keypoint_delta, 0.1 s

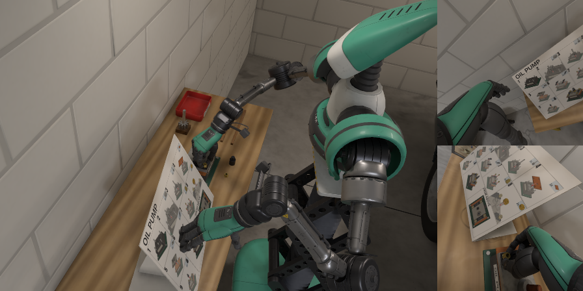R 61 1046 1059, 0 100 -1, -80 0 -60, 3, tips 16 33 124, 16 59 124, 7 43 72, -10 40 64, -21 39 58. L 68 790 553, 0 100 0, 100 0 -9, 96, tips 15 12 123, 21 -106 124, 4 -106 125, -13 -107 122, -28 -104 102. Base. Camera 1132, 7 67 74, 99 -11 0

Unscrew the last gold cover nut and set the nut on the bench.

R500500499495500498502499504t501516494i502486495m500500497r500500497l501501497 L499500500
